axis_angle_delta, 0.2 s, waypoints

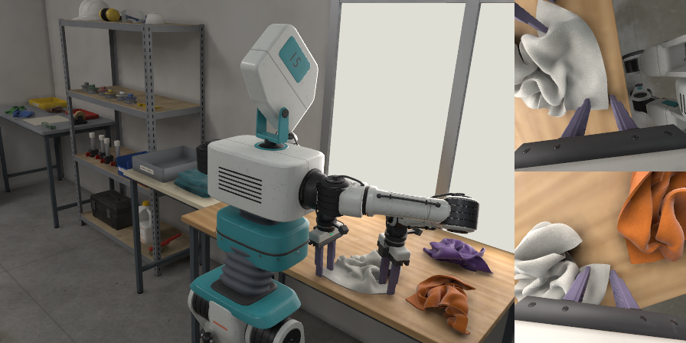R 342 -296 17, 4 5 -100, -59 -80 -7, 47. L 285 -88 17, 7 -1 -100, -99 12 -7, 47. Base. Camera -963 -837 852, 72 62 -32, 66 -75 3

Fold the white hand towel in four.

right position: 0.0 0.0 -0.3; rotation: -0.53 0.84 -0.08 0.1
left position: 0.0 0.0 -0.3
base: 0.0 0.0 0.0
